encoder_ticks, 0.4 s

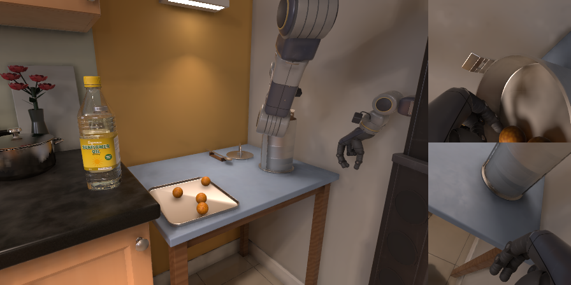R joints -24 -31 -6 125 -10 -67 15, 258 -105 107, -16 -5 -99, 95 26 -17, 25, tips 15 26 124, 23 67 125, 6 67 125, -10 40 66, -21 39 59. L joints -4 34 -19 85 7 -83 -39, 569 71 217, 23 38 -90, -59 79 18, 22, tips 15 -21 125, 15 -72 125, 7 -44 66, -10 -41 59, -22 -41 53. Torso joints 697. Base. Camera -450 499 403, 95 -16 -26, -17 -99 0
1775,1696,1981,3469,1934,1281,2214,25,15,26,124,23,67,125,6,67,125,-10,40,66,-21,39,59,1998,2435,1834,3010,2131,1109,1604,22,15,-21,125,15,-72,125,7,-44,66,-10,-41,59,-22,-41,53,697,0,0,2048

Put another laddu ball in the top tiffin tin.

1775,1695,1980,3469,1932,1281,2215,25,15,26,124,23,67,126,6,68,125,-10,41,65,-21,39,59,2008,2487,1872,3109,2168,973,1642,33,15,-14,125,15,-78,125,7,-44,72,-10,-41,63,-21,-39,58,697,0,0,2048
